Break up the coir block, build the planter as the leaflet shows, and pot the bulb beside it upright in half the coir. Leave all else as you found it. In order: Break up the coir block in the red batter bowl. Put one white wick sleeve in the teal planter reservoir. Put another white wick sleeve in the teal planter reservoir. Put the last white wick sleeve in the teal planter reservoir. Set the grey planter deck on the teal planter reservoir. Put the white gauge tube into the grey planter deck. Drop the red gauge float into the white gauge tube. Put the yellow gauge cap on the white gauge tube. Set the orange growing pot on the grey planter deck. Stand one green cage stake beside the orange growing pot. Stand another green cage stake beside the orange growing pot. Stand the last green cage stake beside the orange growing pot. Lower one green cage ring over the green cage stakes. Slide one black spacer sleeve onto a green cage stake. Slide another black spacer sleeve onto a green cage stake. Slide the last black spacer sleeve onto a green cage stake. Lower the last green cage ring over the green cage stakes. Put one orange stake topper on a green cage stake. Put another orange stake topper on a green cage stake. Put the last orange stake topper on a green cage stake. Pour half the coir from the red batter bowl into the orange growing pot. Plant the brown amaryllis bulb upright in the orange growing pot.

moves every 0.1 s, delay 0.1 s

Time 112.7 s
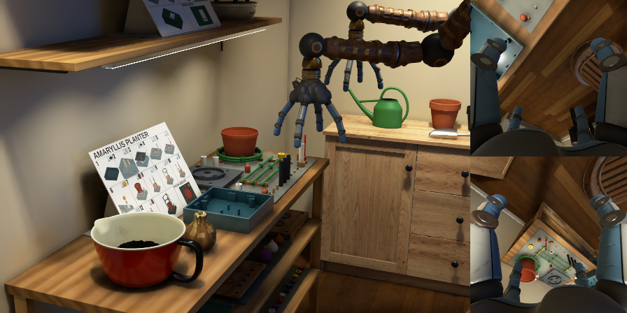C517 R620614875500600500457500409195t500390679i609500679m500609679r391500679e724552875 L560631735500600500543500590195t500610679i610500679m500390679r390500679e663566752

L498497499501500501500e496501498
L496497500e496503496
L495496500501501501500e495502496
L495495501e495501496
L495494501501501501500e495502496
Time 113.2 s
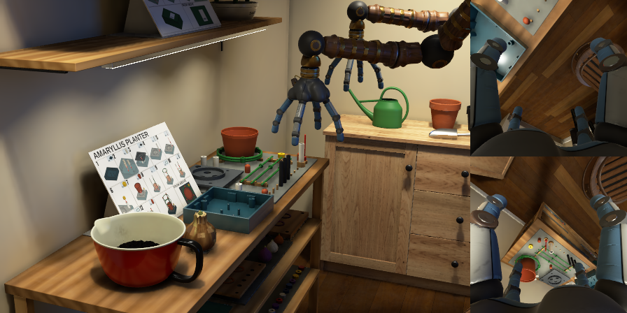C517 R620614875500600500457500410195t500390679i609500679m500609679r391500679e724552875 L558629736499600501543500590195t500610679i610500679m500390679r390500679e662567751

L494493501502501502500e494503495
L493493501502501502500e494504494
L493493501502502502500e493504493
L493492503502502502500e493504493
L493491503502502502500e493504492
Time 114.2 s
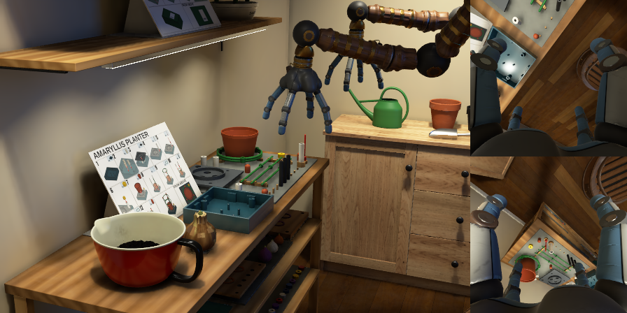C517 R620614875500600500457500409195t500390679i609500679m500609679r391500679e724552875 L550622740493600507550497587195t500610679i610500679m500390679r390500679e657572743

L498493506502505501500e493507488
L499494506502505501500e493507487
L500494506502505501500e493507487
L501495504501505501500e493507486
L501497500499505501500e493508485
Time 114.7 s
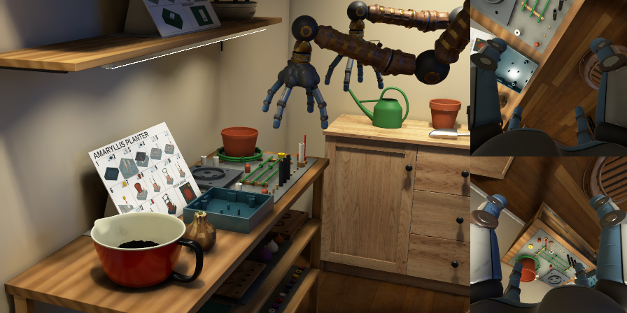C517 R620614875500600500457500410195t500390679i609500679m500609679r391500679e724552875 L548618746492599510558496581195t500610679i610500679m500390679r390500679e654577735

L501499496496505501500e494508485
L500500490494504502500e495508484
L500500485492504503500e496508483
L500501481490504503500e497508482
L500502479488504504500e498509482
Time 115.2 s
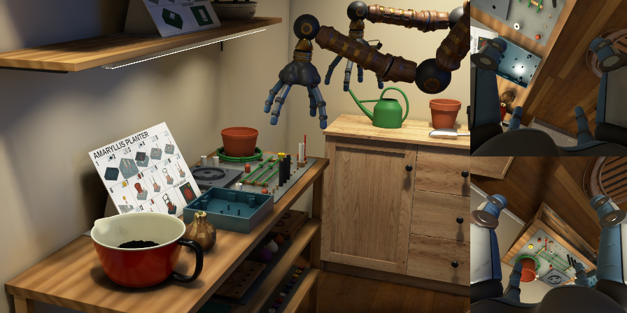C517 R620614875500600500457500409195t500390679i609500679m500609679r391500679e724552875 L548618741489599499565508576195t500610679i610500679m500390679r390500679e653583726

L501502479488504504500e499509482
L502503480488504504500e500509481
L504503481487505504500e501509481
L506505482487505503500e503509481
L508506483487505503500e504508481
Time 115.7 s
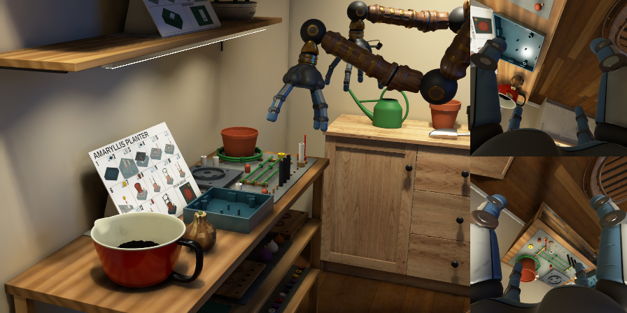C517 R620614875500600500457500410195t500390679i609500679m500609679r391500679e724552875 L549619730481595477570530565195t500610679i610500679m500390679r390500679e654589714

L510507483487505503500e506508481
L511507485488506502500e507508481
L510507487490506502500e505508481
L506505489493505502500e503506483
L501502492497504502500e499503487
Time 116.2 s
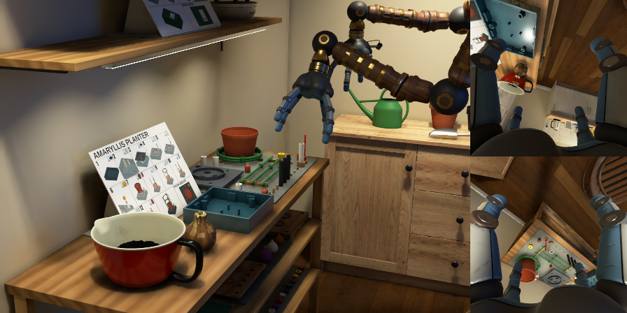C517 R620614875500600500457500410195t500390679i609500679m500609679r391500679e724552875 L553623722473587459574546549195t500610679i610500679m500390679r390500679e659594702

L496499494501504501500e496501489
L494498495503504501500e494500491
L493498496504503501500e494500491
L493498496504503501500e493500491
L493497496504503501500e494500491
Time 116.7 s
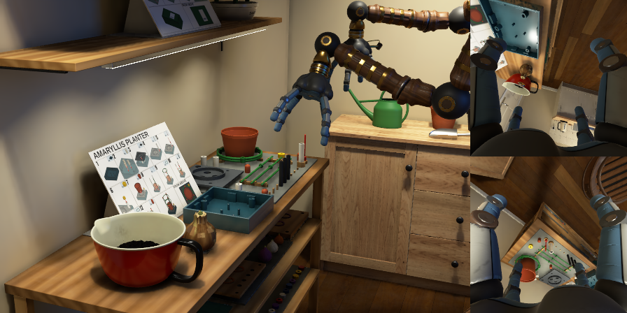C517 R620614875500600500457500409195t500390679i609500679m500609679r391500679e724552875 L551623720468587462576547545195t500610679i610500679m500390679r390500679e658595695

L494498496504503501500e495500491
L495498496504503501500e495500490
L496499496504504501500e496501490
L497499497504504501500e496501490
L498500497504503500500
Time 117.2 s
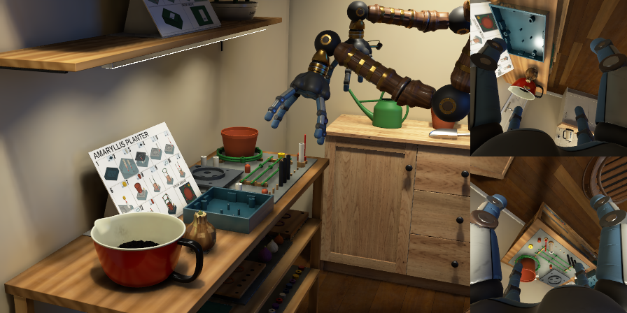C517 R620614875500600500457500410195t500390679i609500679m500609679r391500679e724552875 L547622719465589470578545543195t500610679i610500679m500390679r390500679e656596689

L498500497504503500500e497500490
L499500498504504500500
L500500497504504500500e498500489
L501500499504504500500
L501501498505503500500e499501489
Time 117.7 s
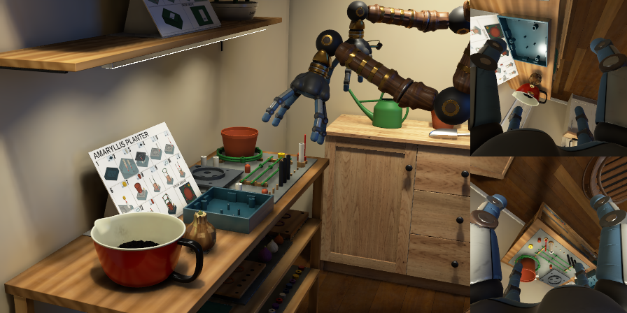C517 R620614875500600500457500409195t500390679i609500679m500609679r391500679e724552875 L546622719463590479581543541195t500610679i610500679m500390679r390500679e656597684

L502501500505504500500e499501488
L502500501504504500500e499500490
L503499507505505500500e497499491
L502495520505509501500e493498491
L502490535505513501500e485496493
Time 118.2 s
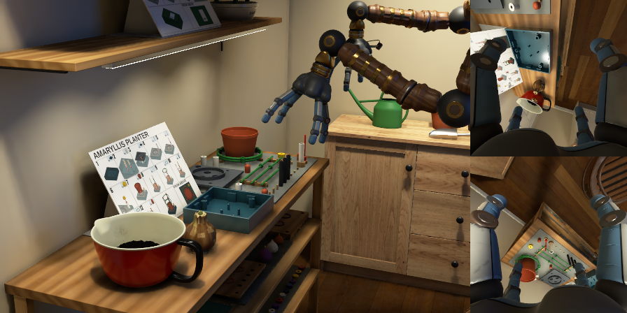C517 R620614875500600500457500410195t500390679i609500679m500609679r391500679e724552875 L547622722461592491584539537195t500610679i610500679m500390679r390500679e657597678

L504487548505516501500e478493494
L507488553504518501500e475492494
L510490552503519501500e474491494
L515492549502519500500e475490494
L519495543501518500500e476489493
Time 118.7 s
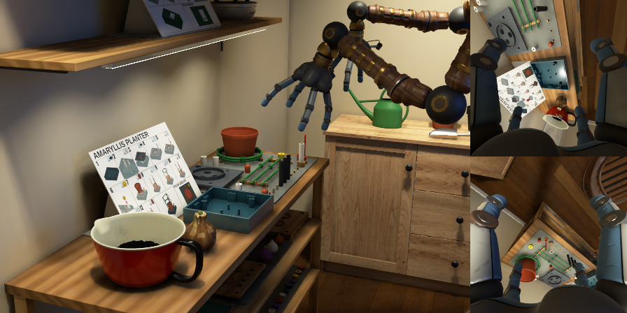C517 R620614875500600500457500409195t500390679i609500679m500609679r391500679e724552875 L551617750460591510591539510195t500610679i610500679m500390679r390500679e647594674

L523500538501517499500e477489491
L526504533500517498500e477489490
L528508527499517497500e478489490
L529512521498516496500e479488490
L530514515497515496500e479488489
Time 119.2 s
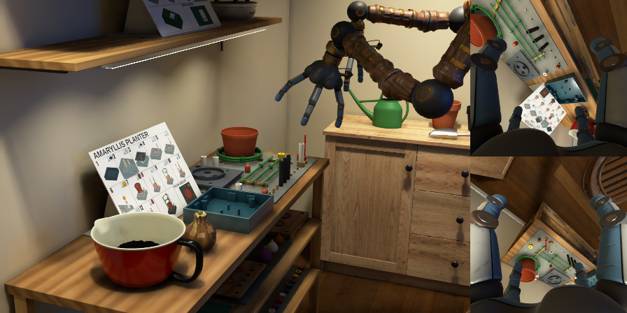C517 R620614875500600500457500410195t500390679i609500679m500609679r391500679e724552875 L564619770467592520591537480195t500610679i610500679m500390679r390500679e636589670

L527515505497513496500e479487485
L520513490496511495500e481487480
L508507476496507495500e484487477
L498501468497503496500e487488476
L493497465498501497500e490489476
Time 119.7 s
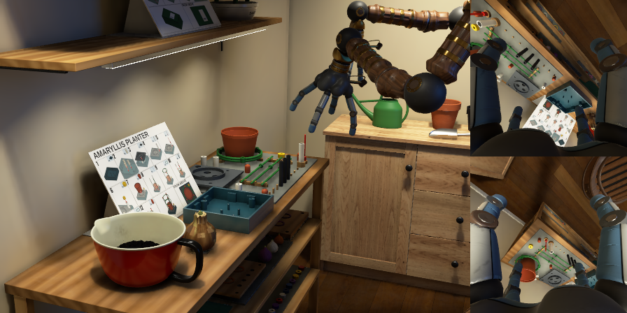C517 R620614875500600500457500409195t500390679i609500679m500609679r391500679e724552875 L575626767477596518587529461195t500610679i610500679m500390679r390500679e628583660

L492496465498500497500e492490477
L494497465497500497500e494490479
L495497465497499497500e495490479
L496497466497499497500e497491479
L497498467497499497500e498491480
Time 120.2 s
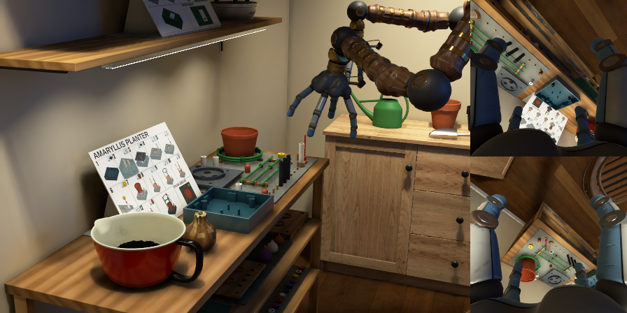C517 R620614875500600500457500410195t500390679i609500679m500609679r391500679e724552875 L571625748481597514589523460195t500610679i610500679m500390679r390500679e626578645

L499498468497499497500e499491480
L501499468497500497500e499492480
L502499469497500497500e500492481
L503499470498499497500e501492482
L503499471498499497500e502492483
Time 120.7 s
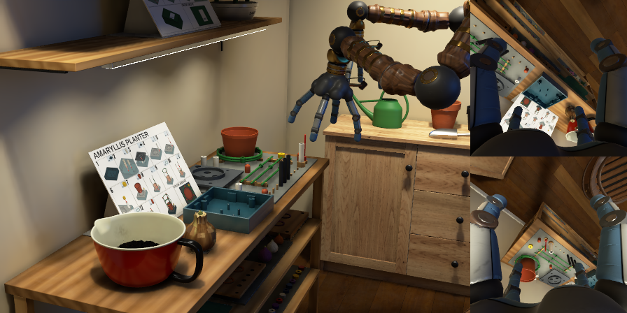C517 R620614875500600500457500410195t500390679i609500679m500609679r391500679e724552875 L571624730486599509590516459195t500610679i610500679m500390679r390500679e627574633

L504500472497499497500e502493484
L505499473497499498500e502493485
L506499475498500497500e503494486
L506500477498500497500e503494487
L506500478498499497500e503494488
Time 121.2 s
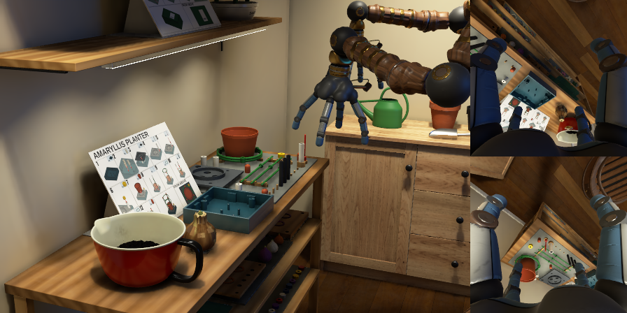C517 R620614875500600500457500410195t500390679i609500679m500609679r391500679e724552875 L574624716491599505591511460195t500610679i610500679m500390679r390500679e630571622

L507500479498499497500e503494488
L507500480e503494489
L506500482499500498500
L506500483499499497500
L506500484498499497500
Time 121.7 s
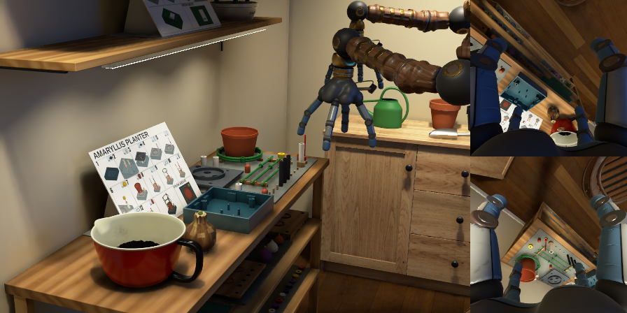C517 R620614875500600500457500410195t500390679i609500679m500609679r391500679e724552875 L577625705495600503592506461195t500610679i610500679m500390679r390500679e634568615

L506500486
L506499488499500498500e501495493
L506499489e500495494
L505500490499500499500e500496495
L505500492499500499500
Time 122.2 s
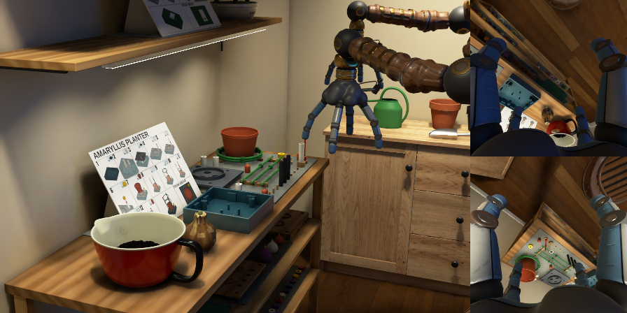C517 R620614875500600500457500410195t500390679i609500679m500609679r391500679e724552875 L580625698498600501592502461195t500610679i610500679m500390679r390500679e637566610

L504499493500499499500
L503499495500499499500
L502499496
L502500498
L502500499
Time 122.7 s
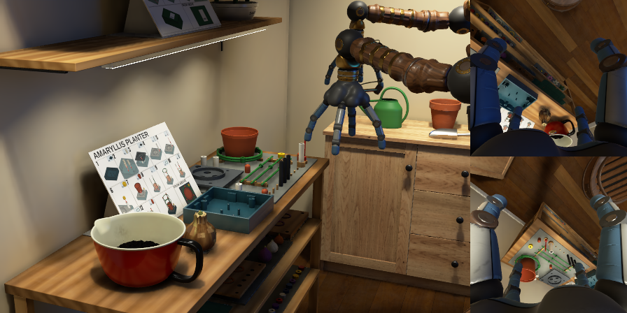C517 R620614875500600500457500410195t500390679i609500679m500609679r391500679e724552875 L581625695500600500593500462195t500610679i610500679m500390679r390500679e638565608

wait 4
L502499499
hold
hold
R505490481500504502500 L505489481t500498500i498500500m500502500r502500500
R507482462500509503500 L509478463t500493500i493500500m500507500r507500500
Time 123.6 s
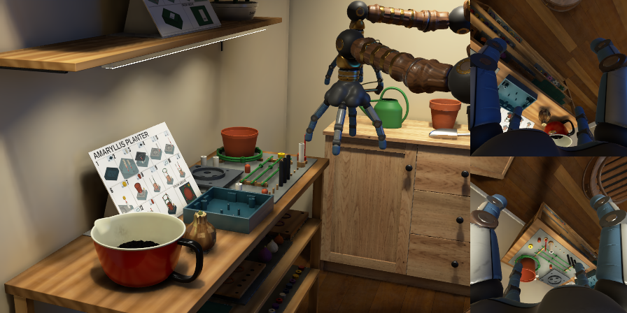C517 R620614875500600500457500410195t500390679i609500679m500609679r391500679e724552875 L581625695500600500592500462195t500610679i610500679m500390679r390500679e639565608

R509478454500511503500e504510493 L511474455t500488500i488500500m500512500r512500500
R509477454500510503500e502498502 L511475455500500499500t500489500i489500500m500511500r511500500
R508478456500510503500e500487510 L510475456t500492500i489500500m500511500r511500500
R507480458499510503500e497483511 L509475458t500495500i489500500m500511500r511500500
R508480458499510503500e495480512 L509475459t500495500i489500500m500511500r511500500
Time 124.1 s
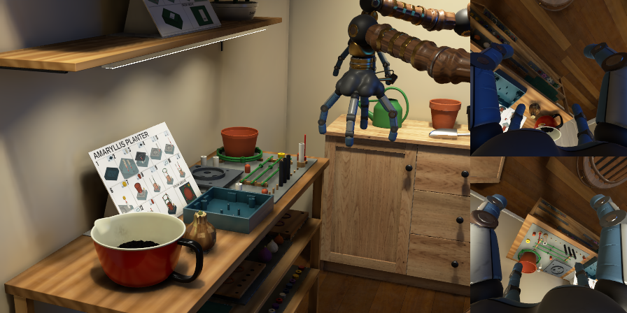C517 R623603852493600501441497419195t500390679i609500679m500609679r391500679e728553875 L586612673500600501592500462172t500596679i596500679m500404679r404500679e652557592

R509480460499510503500e492479512 L510476461t500494500i489500500m500511500r511500500
R507484469499507502500e491481511 L509481470t500493500i489500500m500511500r511500500
R505489478499505501500e492489506 L507486479t500492500i489500500m500511500r511500500
R504492483499504501500e493497501 L505490484t500492500i489500500m500511500r511500500e503481487
R504492485499503501500e494500499 L504490485t500491500i488500500m500512500r512500500e497460478
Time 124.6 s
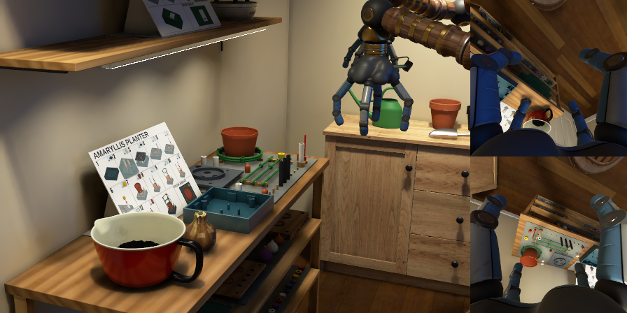C517 R626594834488599503430494429195t500390679i609500679m500609679r391500679e725544880 L590601655500600500592500462148t500587679i580500679m500420679r420500679e664549582

R504492484499503501500e493494502 L504490485t500491500i488500500m500512500r512500500e494442472
R504491483499504501500e491487506 L505490483t500491500i488500500m500512500r512500500e494433473
R505491482500504501500e490489504 L505489482t500491500i488500500m500512500r512500500e495432477
R505491483500504502500e490492502 L505488482t500490500i489500500m500511500r511500500e496432483
R505491483499504502500e490489504 L506489482t500488500i495500500m500505500r505500500e498434489
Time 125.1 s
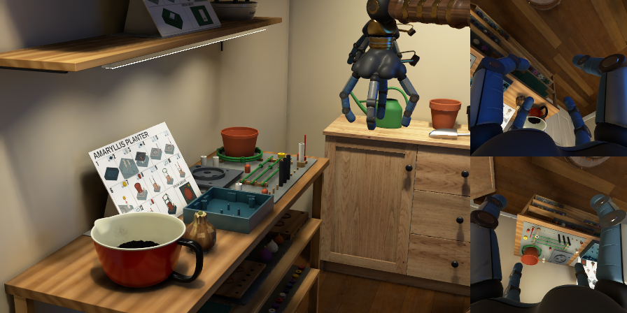C517 R628590823486599503424492435195t500390679i609500679m500609679r391500679e721541881 L592596645500600499592500462114t500572679i561500679m500439679r439500679e663519569

R506490481499504501500e486485504 L505490484t500488500i496500500m500504500r504500500e498441492
R507486472500507502500e477479504 L503492491t500492500i499500500m500501500r501500500e498465496
R508481462500509503500e467475502 Lt500490498i482500496m500518496r518500496e498489499
R508479458499510503500e461470501 Lt500498500i499500500m500501500r501500500
R508480460499509503500e460469498 L501500499t500494498i493500498m500507498r507500498
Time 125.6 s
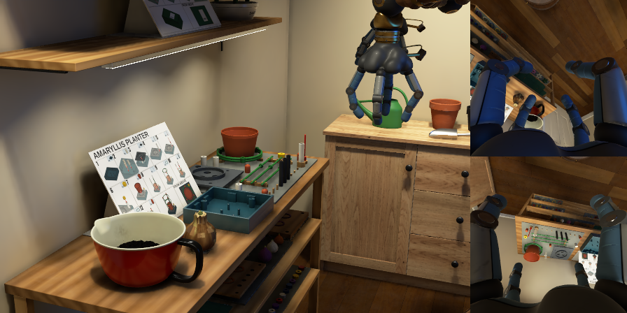C517 R630584811483598505418489444195t500390679i609500679m500609679r391500679e710531883 L594592639500600500592500462093t500558679i555500679m500445679r445500679e662495565

R506488475500505502500e474481498 Lt500500501i508500501m500492501r492500501
Li505500501m500495501r495500501
R503499502499500500500
hold
hold
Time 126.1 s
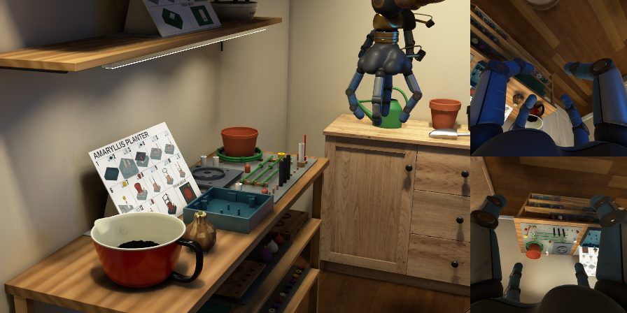C517 R632577797480598507413485453195t500390679i609500679m500609679r391500679e699523882 L593592638501600500592500462087t500554679i553500679m500447679r447500679e662495565

hold
L501500500
R502499499
hold
hold
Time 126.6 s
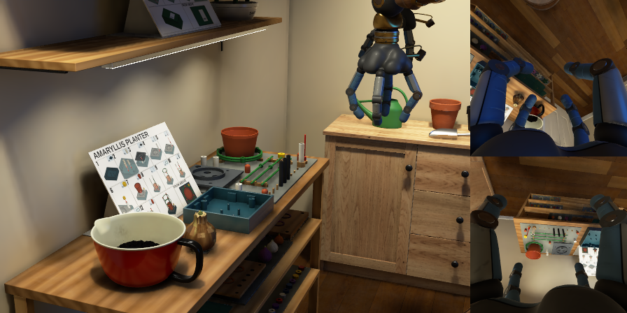C517 R632577797480598506413485453195t500390679i609500679m500609679r391500679e699523882 L593592638501600500592500462087t500554679i553500679m500447679r447500679e662495565

hold
L502499501 B501501499
B507503499
B515507498
B522511496
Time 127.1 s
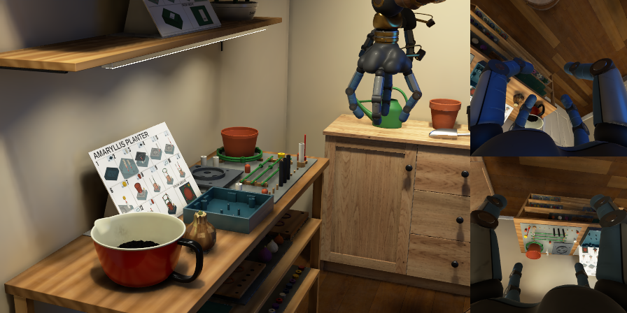C517 R632577798480598506413485453195t500390679i609500679m500609679r391500679e698523882 L593592639500600500592500462087t500554679i553500679m500447679r447500679e661495565

B529514494
B536517493
B541520493
B544521492
B546522492
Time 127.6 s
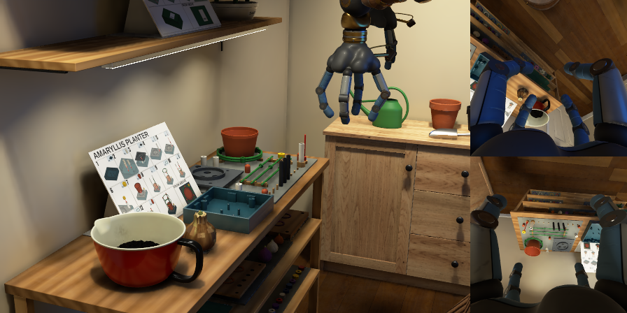C517 R617577800480598507412485455195t500390679i609500679m500609679r391500679e682523883 L574592641500600500592500460087t500554679i553500679m500447679r447500679e638495566

B548523491
B549524491
L502499501 B549523491
B547522492
B544521492
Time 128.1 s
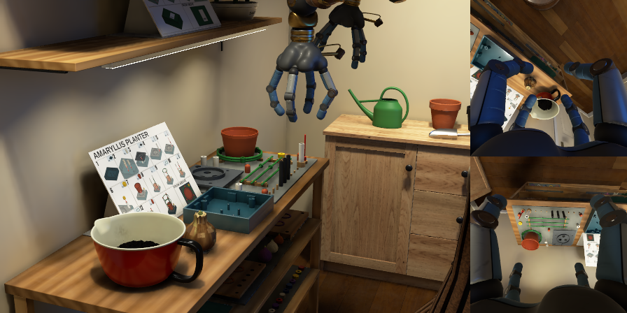C517 R588577804480598507411485458195t500390679i609500679m500609679r391500679e659523884 L539592647500600500590500457087t500554679i553500679m500447679r447500679e604495570

B539519493
B534516494
B527513495
B521510496
B514507497
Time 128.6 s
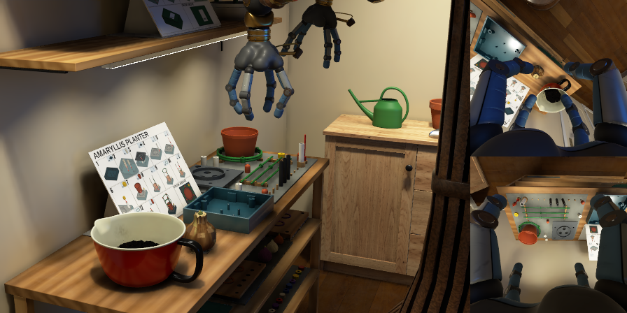C517 R566577807481598508409485460195t500390679i609500679m500609679r391500679e640523886 L514592652501600500589499454087t500554679i553500679m500447679r447500679e578495573

hold
hold
hold
hold
hold
